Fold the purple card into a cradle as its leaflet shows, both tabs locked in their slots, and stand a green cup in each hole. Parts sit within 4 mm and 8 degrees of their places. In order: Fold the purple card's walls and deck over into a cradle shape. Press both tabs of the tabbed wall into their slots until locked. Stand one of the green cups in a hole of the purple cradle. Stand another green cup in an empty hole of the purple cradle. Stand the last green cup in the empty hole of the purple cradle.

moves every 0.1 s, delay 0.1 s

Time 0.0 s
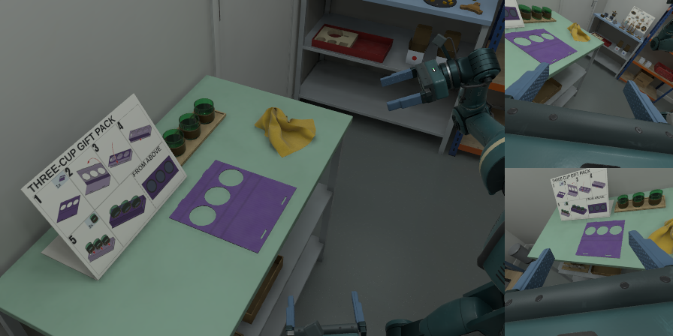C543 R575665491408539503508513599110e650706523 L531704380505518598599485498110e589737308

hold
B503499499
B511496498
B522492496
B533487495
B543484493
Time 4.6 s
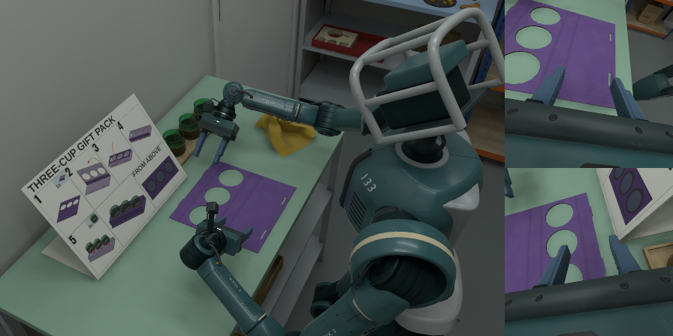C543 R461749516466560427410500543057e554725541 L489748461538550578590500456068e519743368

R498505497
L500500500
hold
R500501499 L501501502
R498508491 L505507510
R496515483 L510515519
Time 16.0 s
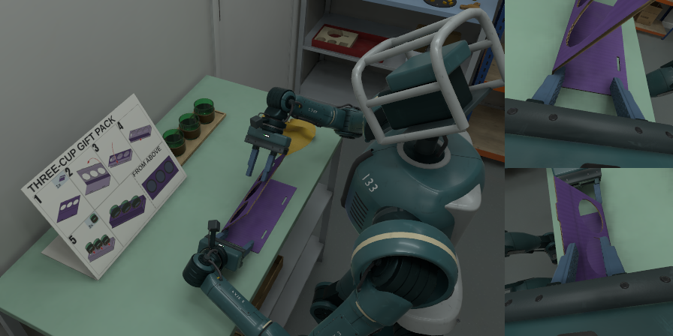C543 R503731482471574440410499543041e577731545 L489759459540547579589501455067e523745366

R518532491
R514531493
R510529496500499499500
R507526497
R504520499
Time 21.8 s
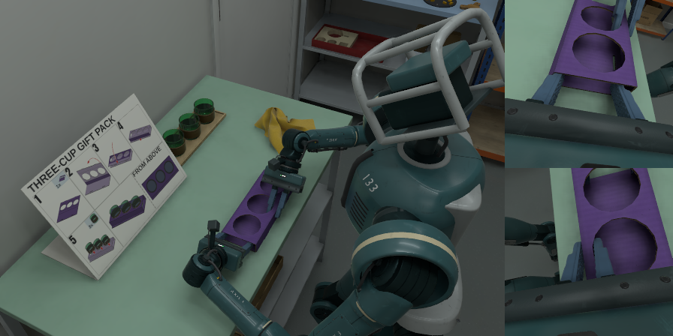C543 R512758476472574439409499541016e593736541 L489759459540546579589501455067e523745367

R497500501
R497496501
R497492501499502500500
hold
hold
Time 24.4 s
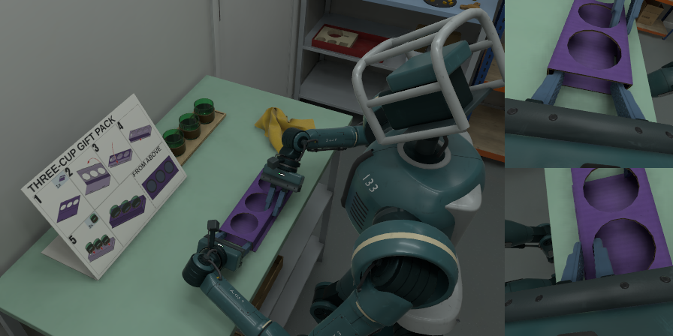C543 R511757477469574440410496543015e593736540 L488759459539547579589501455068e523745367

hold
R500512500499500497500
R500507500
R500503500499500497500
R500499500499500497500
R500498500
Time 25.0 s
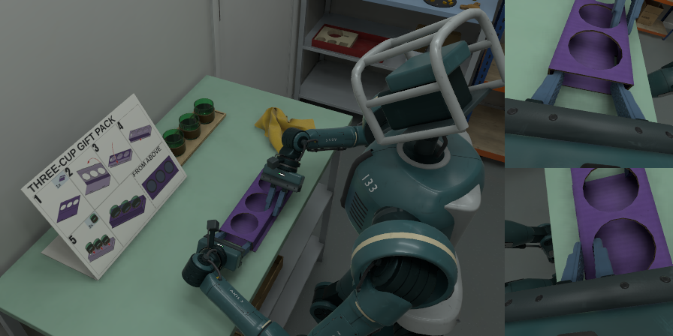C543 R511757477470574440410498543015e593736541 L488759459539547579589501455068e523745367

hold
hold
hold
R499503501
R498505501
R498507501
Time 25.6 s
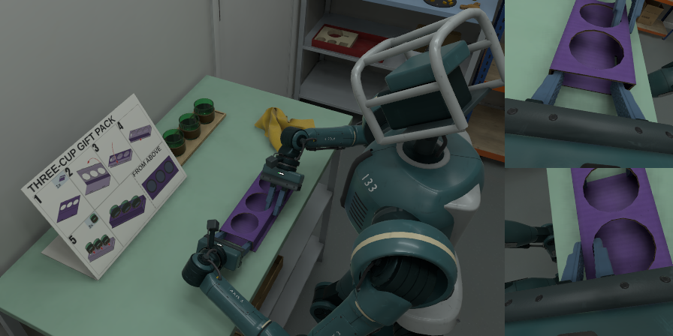C543 R511757477471574440410499543015e593736541 L488759459539547579589501455068e523745367

R498508501
R497507502
R495507502500500500500
R494507503501500501500
R493507504
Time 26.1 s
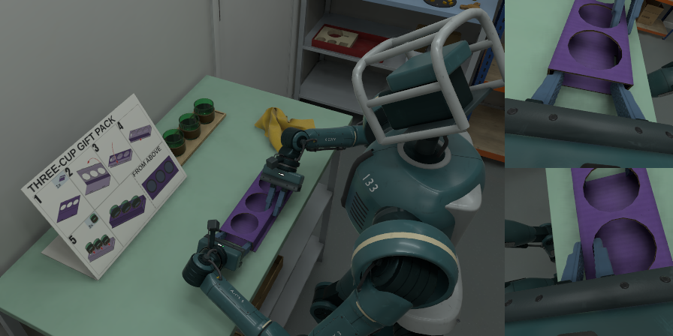C543 R511757477471574439409499542015e592736541 L488759459539547579589501455068e523745367

R491507504501501502500
R491507505501501503500
R490507505
R490507505
R492508504502502503500
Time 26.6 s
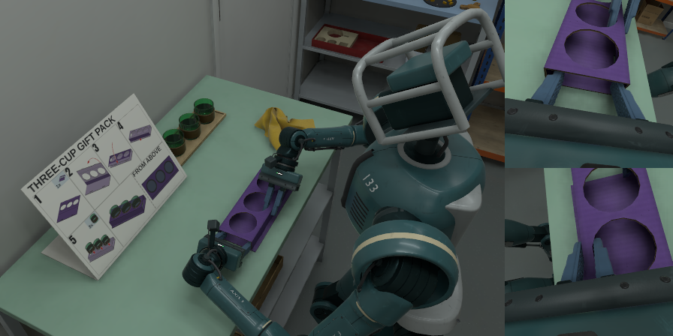C543 R509757478471574439409498541015e591736541 L488759459539547579589501455068e523745367

R494510503501502502500
R498513501501502501500
R501516500500502499500
R501517499
hold
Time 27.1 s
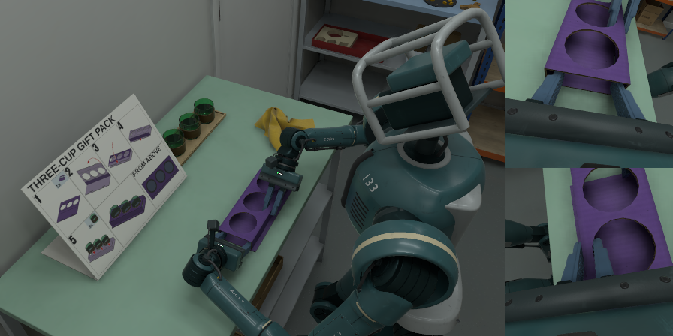C543 R510757477469574440409496542015e592736541 L488759459539547579589501455068e523745367

hold
R500512500
R500507500499501497500
R500503500
R500499500499501497500
R500498500
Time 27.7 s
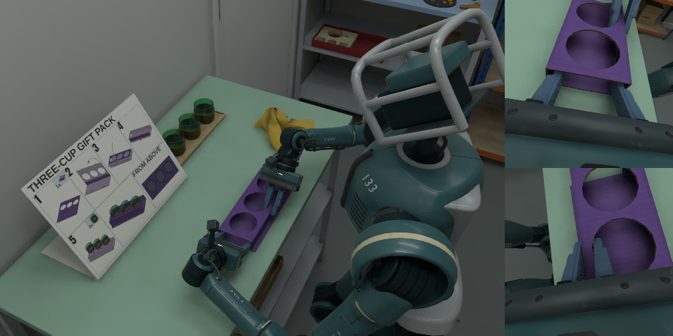C543 R510757477471574439409499542015e592736541 L488759459539547579589501455068e523745367

hold
hold
R498500501 L501516498496500501487
L500510499
L499503501
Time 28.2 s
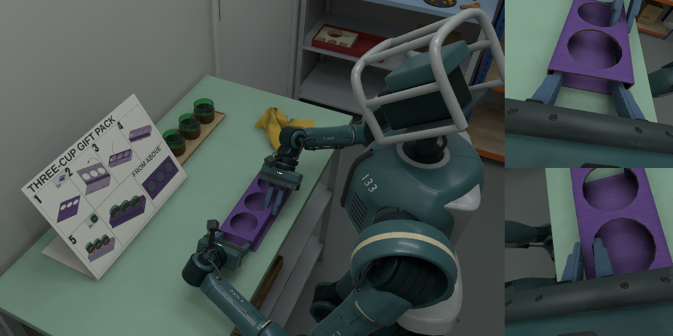C543 R510757477472574439409501542015e591736541 L488759459539547579589501455063e523745367

L498501502496500501500
L498501502
L499505500
L500509499
R499501500 L501513497
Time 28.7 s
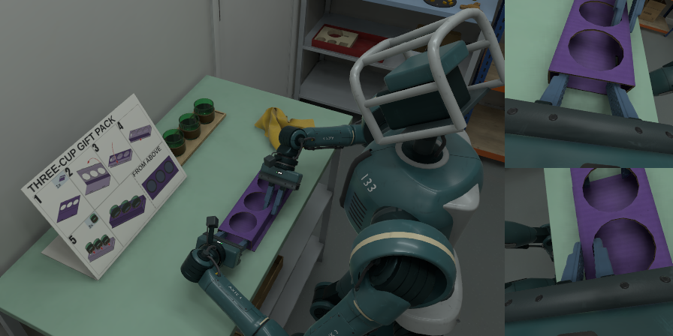C543 R510757477471574439410500543015e591736541 L487759460539549578589501455055e521745367

R498502501 L501517496
R497504501 L501518496
R497505501
R498507501
R498507501
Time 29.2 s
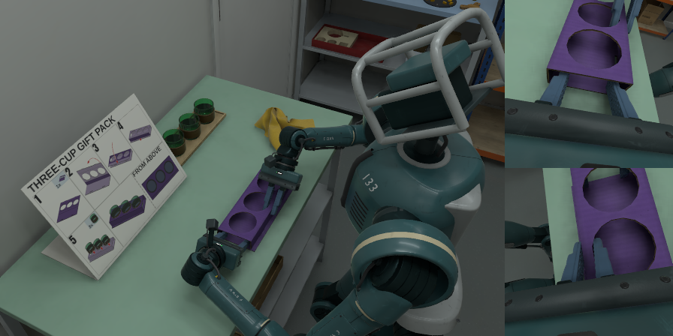C543 R509757478470574440410499543015e592736541 L487759460539547579589501455055e522745367

R497506501500500500500
R496506502
R494506503501500501500
R493506503501500502500
R492506504
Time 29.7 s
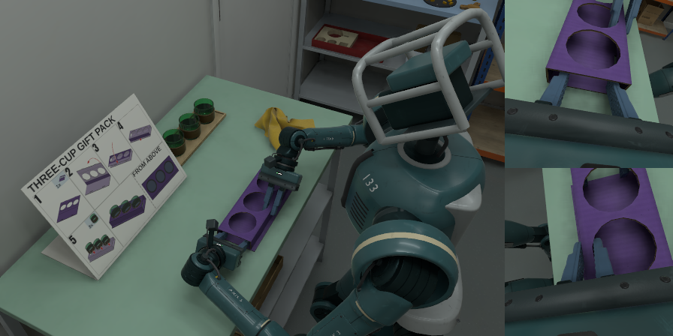C543 R509757478471574440409499542015e591736541 L488759460539547579589501455055e522745367

R492506504502501503500
R493508503e504504495
R495510502 L500518498
R497512501501502501500
R499514500500502499500
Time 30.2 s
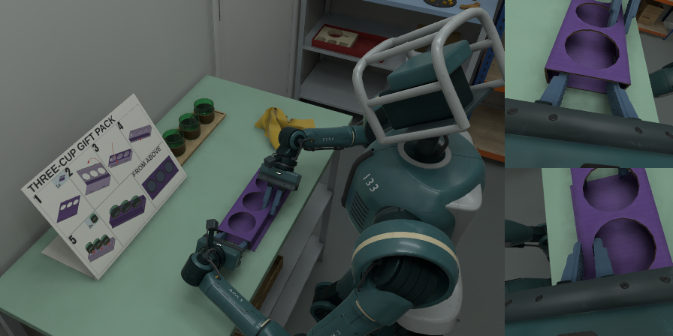C543 R509757478470574440409497542015e591736540 L487759460539547579589501455055e522745367

hold
hold
R498508501500501499500
R498503501
R497502501500501500500
R495502502501501501500
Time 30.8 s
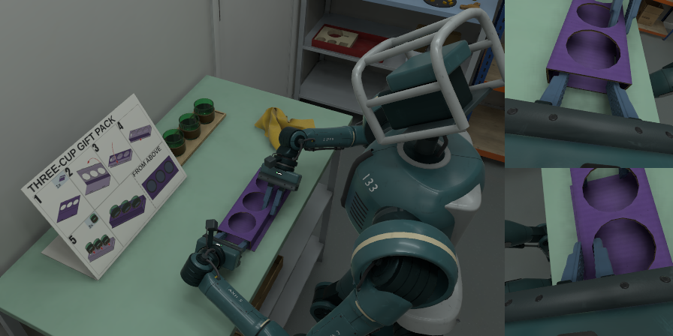C543 R509757478470574440409497542015e592737540 L487759460539546579589501455055e522745367

R494502503
R494503503
R495503502
R494503503
hold
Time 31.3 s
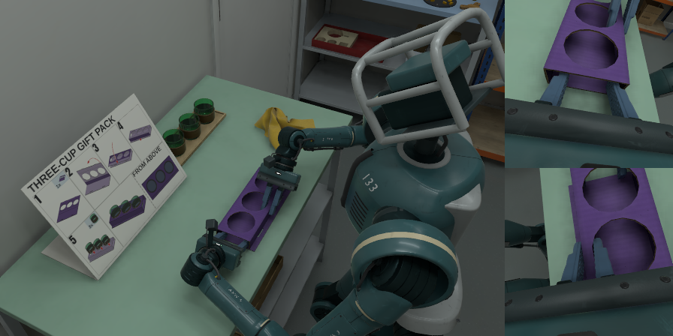C543 R508757478470574440409497542015e591736540 L487759460539547579589501455055e522745367

hold
hold
R496506502
R497509501
R498510501499502499500
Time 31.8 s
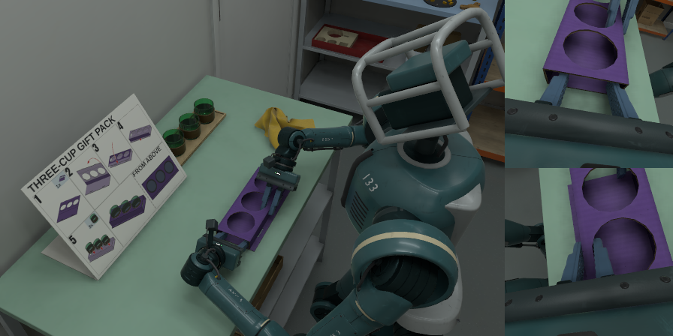C543 R508758478469574440409496542015e591736540 L487759460539547579589501455055e522745367

R499512500499501498500
R499513500
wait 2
R499505501
R499500501
R499499501
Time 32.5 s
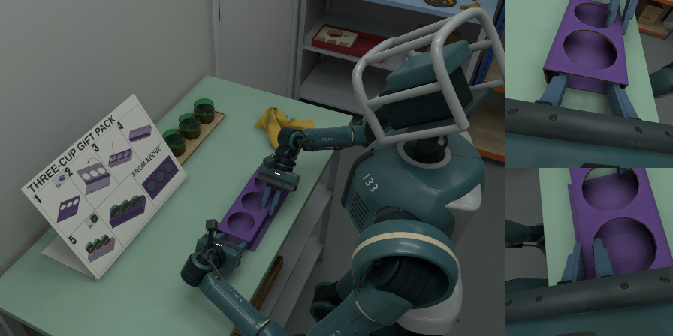C543 R508758478470574440409497542015e591736540 L487759460539546579589501455055e522745367

hold
hold
R498500501499501500540 L502513499
R498500501499501500540 L503507500e502502501
R500502500500501500540 L502503500
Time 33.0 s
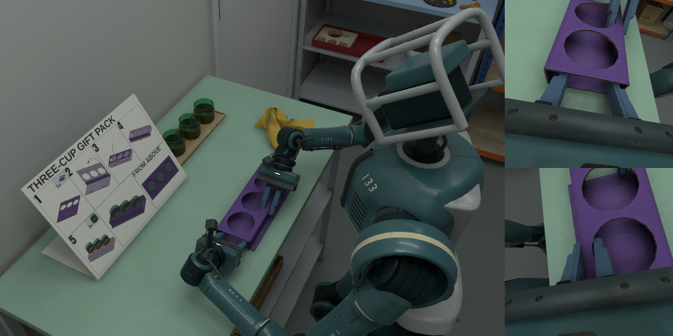C543 R508758478470574440409498542025e591737541 L487759460539548579589501455055e522745367

R500498501500501500540 L500499497
R500479506500501500540 L494494486
R498462514500501500534 L487487474
R488464525500504500500e489488511 L486481470498500501500
R477475536499507500500 L489477471497500501500
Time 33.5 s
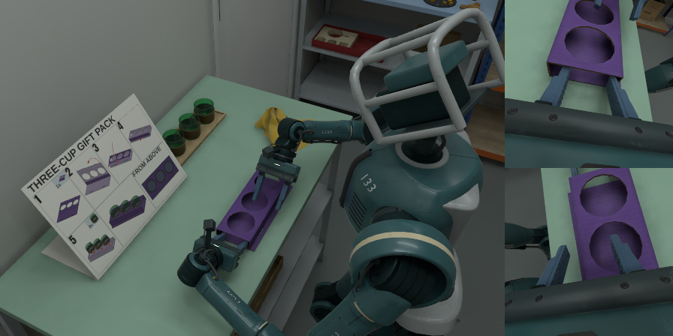C543 R505745485468574441411498546074e588732545 L484754451538551577590500455055e520742362

R471486541498508500500 L491475474497500501500
R469492542499508501500 L491474474497500502500
R468493543499509501500 L491474474497500502500e492490488
R468494543499509501500 L492474474497500501500
R467494543499509501500 L492473475497501501500
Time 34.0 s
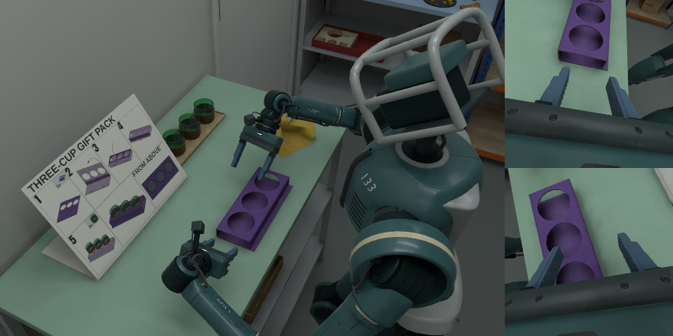C543 R488740508458572445419499559081e580728548 L479740436536556574590500456055e515736353

R467494543499509501500 L492475476497501501500
R468494543499509501500e479495500 L495485485
R468495543500509501500e477495499
R468495543500509501500
R468494543499509501500
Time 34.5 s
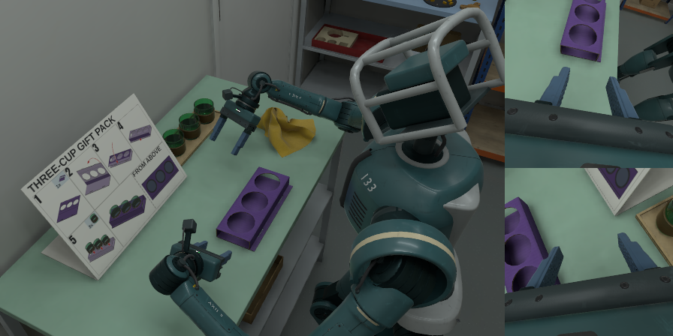C543 R470736531449570451430499571081e568724548 L477733429536559572589500455055e513733350

R468494543499509501500
R467495543500510501500
R465497540500510501500
R464501533499510501500
R466509516499509501500
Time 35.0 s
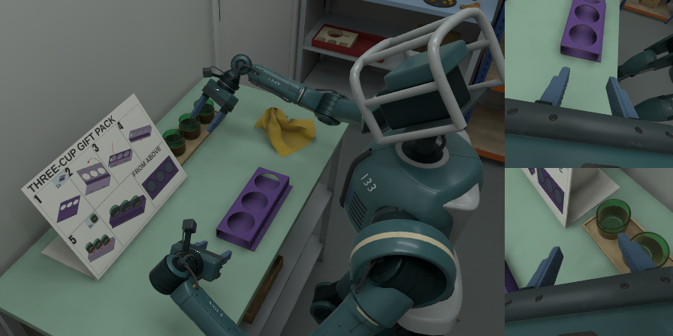C543 R453733551441569458442500581081e551715547 L477733430536559572589500455055e513733350

R470514500500508501500
R482511495
hold
hold
R500501500 L500500500
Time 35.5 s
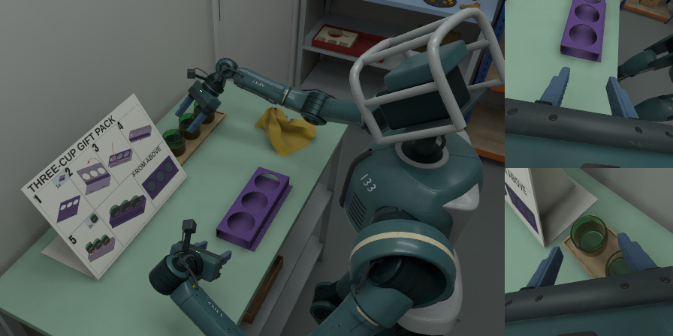C543 R443737552437568463449500586081e546714543 L477733430536559572589500455055e513733350

R498503499
R490511494
R483518489
R481521488
R484519490
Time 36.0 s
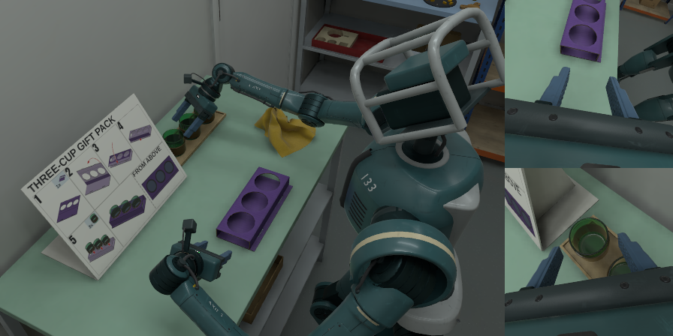C543 R437744548437568463449500586081e541714539 L477733429536559572589500455055e513733350

R487517492
R489514494
R493508497
R498503499
hold
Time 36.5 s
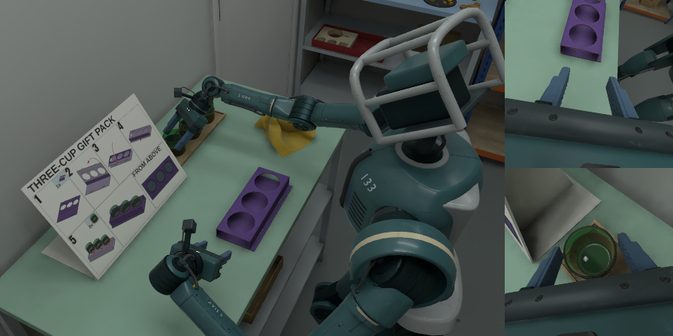C543 R432750545437568463449500586081e536713535 L477733430536559572589500455055e513733350

hold
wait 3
R501499499
hold
hold
hold
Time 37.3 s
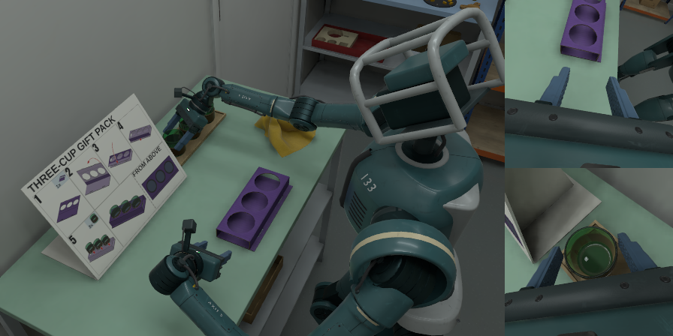C543 R433750545437568463449500586081e537714536 L477733429536559572589500455055e513733350

R500500501500500500460
R500500501500500500460
R500500500500500500460
R500500499500500500490
R500497500500500500490
R500489500500500500490
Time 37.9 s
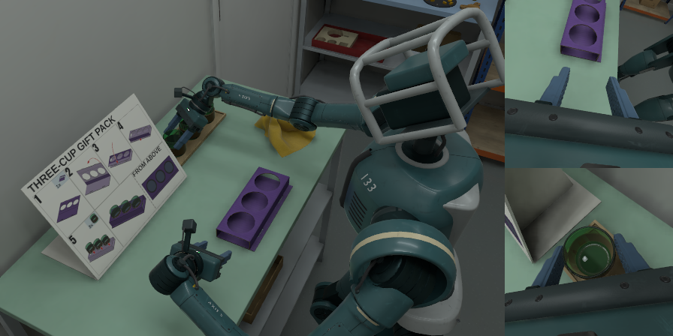C543 R433749545437568463449500586071e537714536 L477733430536559572589500455055e513733350

R500476500
R502461499500500500490e500493505
R508455494500499500490
R521463484500498500490
R533477475500496500490
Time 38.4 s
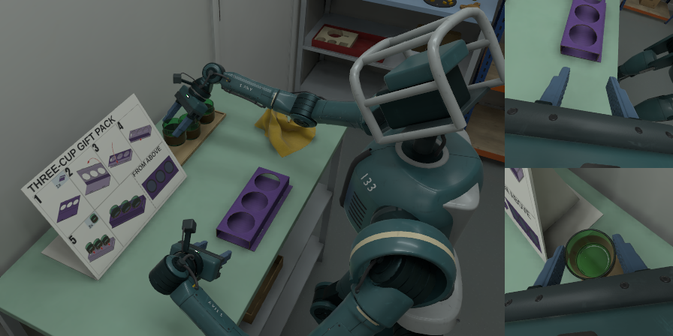C543 R437731542437568462448500585067e541713540 L477733429536559572589500455055e513732350

R540489470499495500500
R542497467499495500500
R541501465499494500500e534520506
R540501464499494500500e531517504
R539502463500494499500e530514503
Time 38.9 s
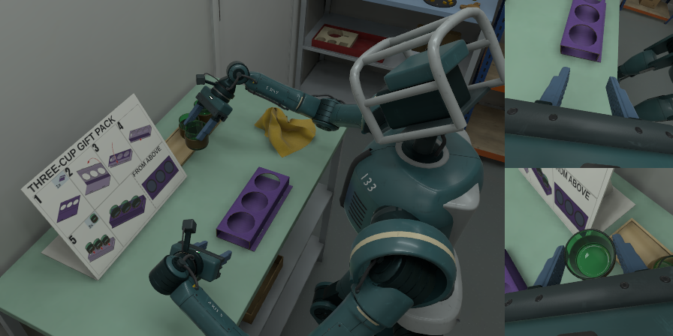C543 R460728525441568457441500581067e560724545 L477733430537559572589500455055e513733350

R538502462500494499500
R537502461499495500500
R536503460499495500500
R535502461499494500500
R535503460499494500500
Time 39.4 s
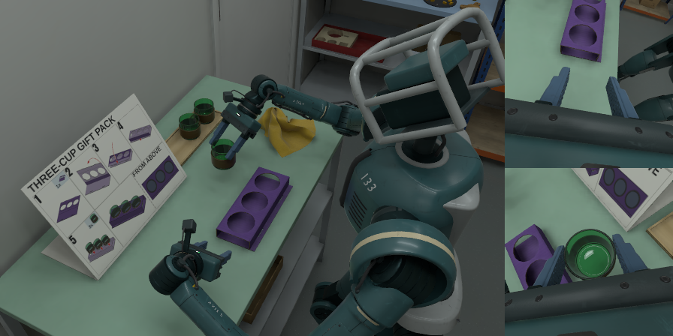C543 R480729505445568451433500575067e574729546 L477733430536559572589500455055e513732350

R535504459500495500500e518509496
R533507459500494500500e514511493
R527512458500494499500
R517517462499495499500
R505521471499496500500
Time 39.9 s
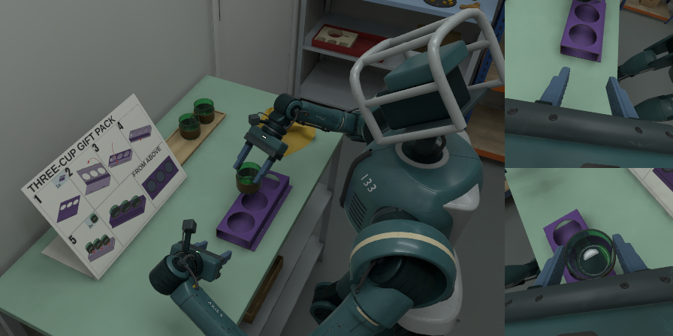C543 R495734484450568447427500569067e581734543 L477733430536559572589500455055e513733350

R497519482500497500500
R496512491500498500500
R498505496
hold
hold
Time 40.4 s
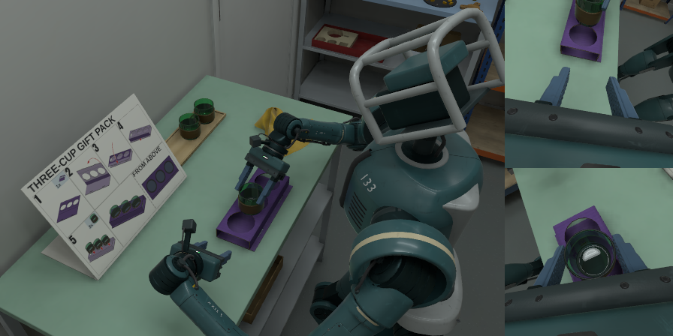C543 R495741477452568445424500566067e580737539 L477733430536559572589500455055e513733350

hold
R494499489
R488498477
R485497472
R486498474
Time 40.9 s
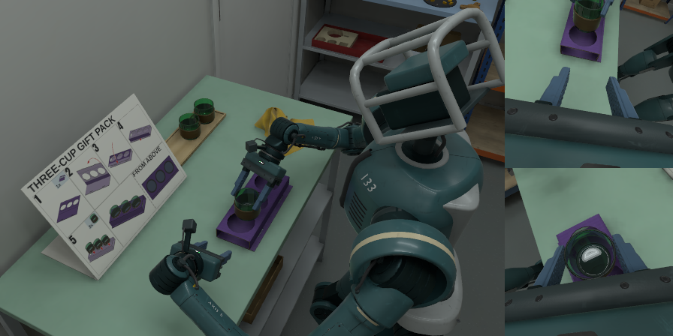C543 R490740468452568445424500565067e572740535 L477733429536559572589500455055e513733350

R491502482
R496506491
R499506497
R500505500
hold
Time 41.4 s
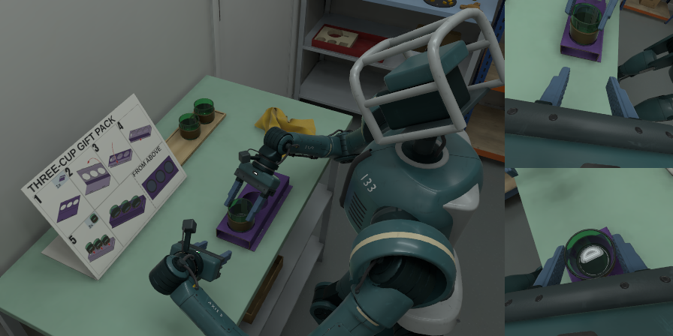C543 R488742464452568445424500565067e569742531 L477733430536559572589500455055e513733350

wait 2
R500500500
hold
R500502500
R500504500
R500504500
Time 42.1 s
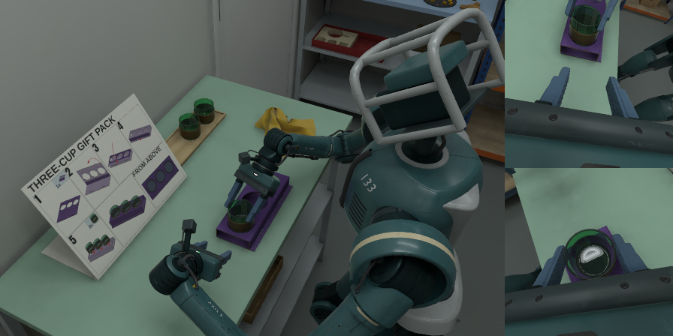C543 R488743464452568445424500565067e570742531 L477733430536559572589500455055e513733350

R500504500
R500504500
R500505500
R500505500
R500505500
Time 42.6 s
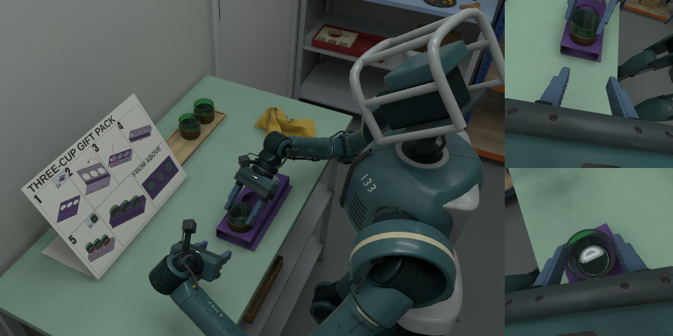C543 R488746464452568445424500566067e571742531 L477733430536559572589500455055e513733350

R500506500e504503496
R500506500
R500505500
R500504500
R500503500
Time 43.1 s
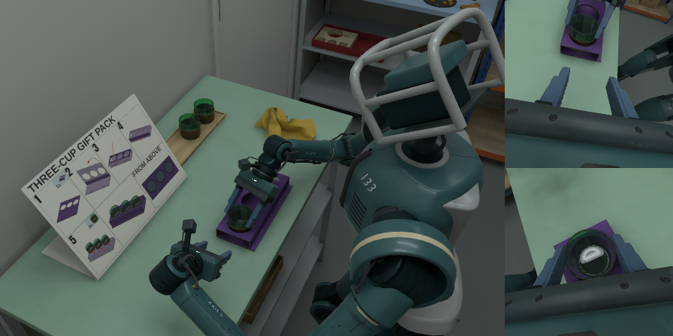C543 R488749464452568445424500566067e573743530 L477733430536559572589500455055e513733350

R500502500
hold
R500500500
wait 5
R500500500500500500514
R501500500
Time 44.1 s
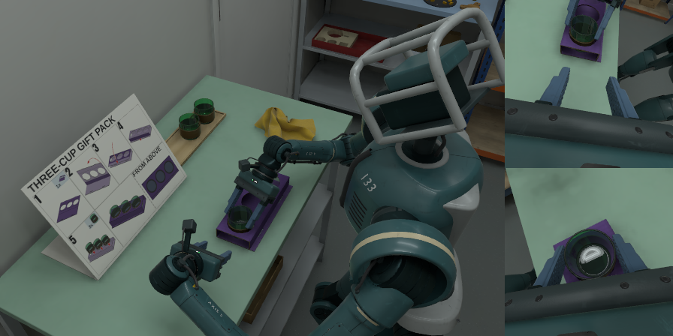C543 R488749464452568445424500566069e573743530 L477733429536559572589500455055e513733350

hold
hold
hold
R503487505
R507467513
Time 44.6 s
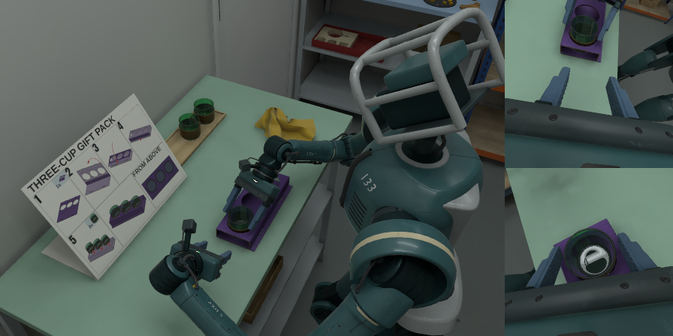C543 R488749464452568445424500565081e573743531 L477733429536559572589500455055e513733350

R505462526500502500500
R498472540500504500500
R491485549500505500500
R487493552500505500500e511488516
R486498553500506500500
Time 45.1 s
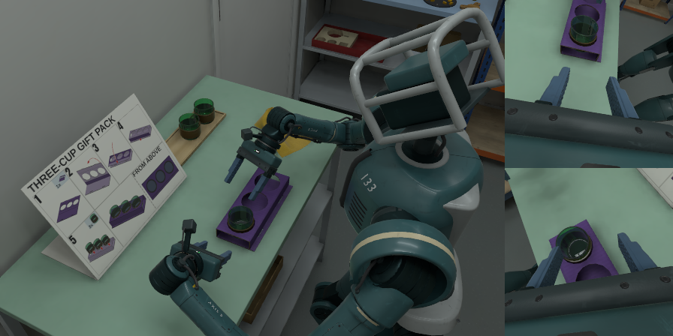C543 R487734484449568448429500570081e575735541 L477733430536559572589500455055e513733350

R486499553500506500500
R486499553500506500500
R485498554500506500500
R485498554500507500500e499491507
R486499554501507500500e497492506
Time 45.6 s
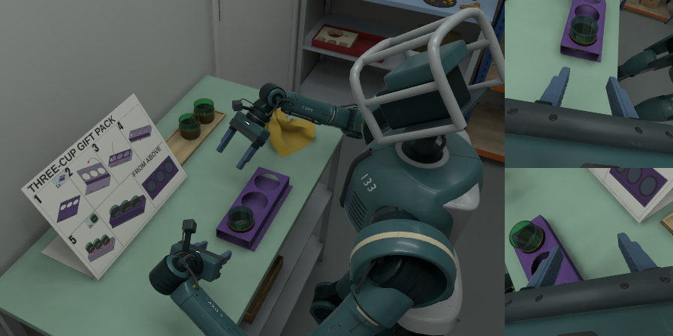C543 R478733516443568454438501578081e577729547 L477733430536559572589500455055e513733350

R486499553501506500500e495491506
R486499553500506500500e492490506
R486498553500507500500e490490506
R486499554501507500500e487489505
R486499554501506500500e484488505
